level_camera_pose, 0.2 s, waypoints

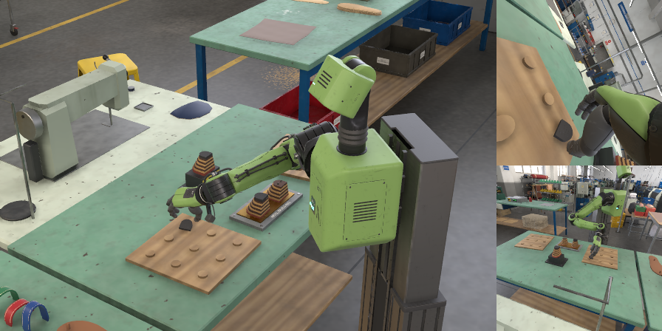R -196 1222 1848, -4 88 47, -95 -18 26, 50, tips 15 14 124, 24 79 125, 6 79 125, -10 41 66. Base. Camera 1283, 0 49 87, 100 1 0
R451805712496588547405482526050t500500500i500500500m500500500r500500500 B500500500

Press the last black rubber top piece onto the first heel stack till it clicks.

R451806712497588547405483525050t500499500i500501500m500501500r500499499 B500500501
